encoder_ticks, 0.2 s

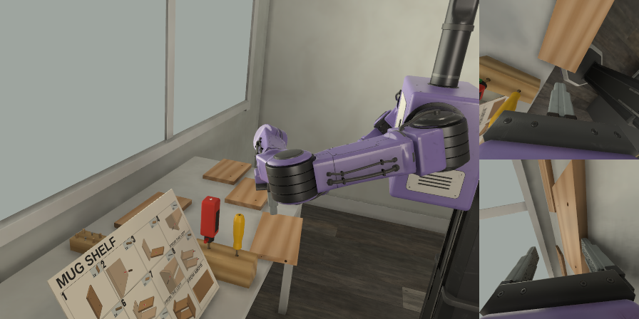R joints 16 64 112 88 -83 47 -139, 531 -396 818, 97 -1 -25, -25 0 -97, 84. L joints 72 31 91 104 49 103 -29, 417 49 942, -13 -5 -99, -93 -35 14, 0. Torso joints 846. Base. Camera 208 1063 1458, 28 -90 -34, -94 -33 7
2235,2772,3328,3049,1099,2588,467,84,2871,2401,3083,3228,2611,3217,1720,0,846,0,0,2048

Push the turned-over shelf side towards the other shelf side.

2219,2835,3325,3131,1118,2613,443,84,2871,2402,3083,3230,2610,3217,1721,0,846,0,0,2048
